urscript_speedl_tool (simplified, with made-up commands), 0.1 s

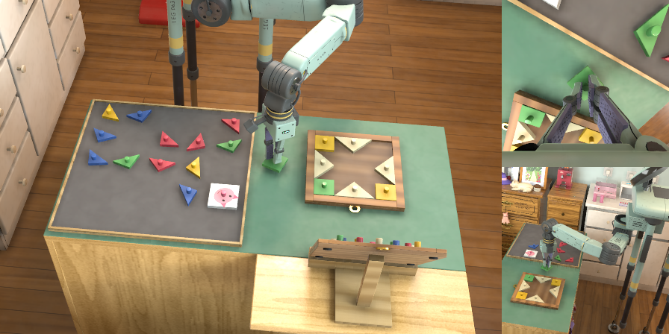R 95 1237 1140, 0 100 0, -38 0 93, 10. Base. Camera 2022, 2 75 66, 100 -3 0

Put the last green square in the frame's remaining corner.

speedl(in_tool([-0.132, -0.032, -0.133, 0.01, 0.00, -0.26]), a=5)
rq_move(255)
set_base([0.000, 0.000, 0.00])
